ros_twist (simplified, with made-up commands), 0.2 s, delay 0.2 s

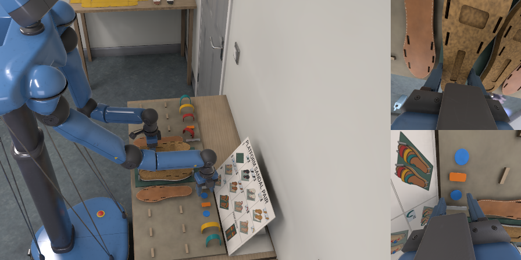R 630 -198 61, 0 0 -100, -96 -26 0, 52. L 409 60 76, 0 0 -100, 7 -100 0, 60. Base. Camera 378 -1263 1526, 13 70 -70, 99 -14 4

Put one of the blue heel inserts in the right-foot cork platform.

right_twist: {linear: {x: -0.003, y: 0.000, z: -0.042}, angular: {x: 0.00, y: 0.00, z: 0.00}}
right_gripper: {position: 0.012}
left_twist: {linear: {x: 0.002, y: 0.000, z: -0.076}, angular: {x: 0.00, y: 0.00, z: 0.00}}
left_gripper: {position: 0.050}
cmd_vel: {linear: {x: 0.000, y: 0.000}, angular: {z: 0.00}}
